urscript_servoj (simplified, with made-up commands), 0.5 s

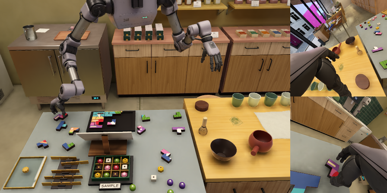R joints -25 35 92 12 -96 145, 160 -567 41, 0 0 -100, -77 -64 0, 55, tips 15 12 124, 24 82 126, 5 82 126, -11 40 66, -27 38 60. L joints -1 22 137 17 -97 16, 419 321 311, 0 0 -100, -100 0 0, 96, tips 15 12 123, 26 -105 124, 5 -106 125, -16 -106 122, -40 -102 103. Torso joints 607. Base. Camera 1419 -512 953, -76 32 -57, 40 92 -1
right: servoj([-0.4421, 0.6107, 1.6062, 0.2180, -1.6802, 2.5304])
right: rq_move(109)
right: set_thumb([0.015, 0.012, 0.124])
right: set_index([0.024, 0.082, 0.126])
right: set_middle([0.005, 0.082, 0.126])
right: set_ring([-0.011, 0.040, 0.066])
right: set_little([-0.027, 0.038, 0.060])
left: servoj([-0.0138, 0.3766, 2.3888, 0.2918, -1.6923, 0.2739])
left: rq_move(0)
left: set_thumb([0.015, 0.012, 0.123])
left: set_index([0.026, -0.105, 0.124])
left: set_middle([0.005, -0.106, 0.125])
left: set_ring([-0.016, -0.106, 0.122])
left: set_little([-0.040, -0.102, 0.103])
set_torso([0.607])
set_base([0.000, 0.000, 0.0000])

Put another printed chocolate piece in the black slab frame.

right: servoj([-0.4316, 0.5953, 1.5889, 0.2020, -1.6728, 2.5220])
right: rq_move(108)
right: set_ring([-0.011, 0.040, 0.067])
left: servoj([-0.0138, 0.3778, 2.3888, 0.2927, -1.6920, 0.2746])
